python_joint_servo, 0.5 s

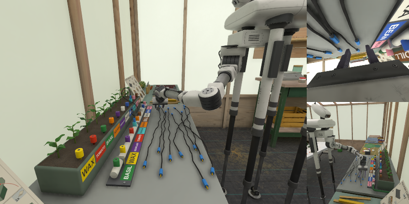R joints -62 68 101 113 -92 -51 -141, 685 -152 41, 9 -70 -71, 99 12 0, 46. Torso joints 683. Base. Camera 630 975 413, 9 -96 -28, -100 -8 -2
arm.servo_j([-1.078, 1.187, 1.771, 1.972, -1.602, -0.883, -2.457])
arm.gripper.move(0.046)
torso.move(0.683)
base.move(0.000, 0.000, 0.000)

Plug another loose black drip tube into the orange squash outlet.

arm.servo_j([-1.068, 1.176, 1.802, 1.950, -1.572, -0.843, -2.473])
arm.gripper.move(0.025)
torso.move(0.682)
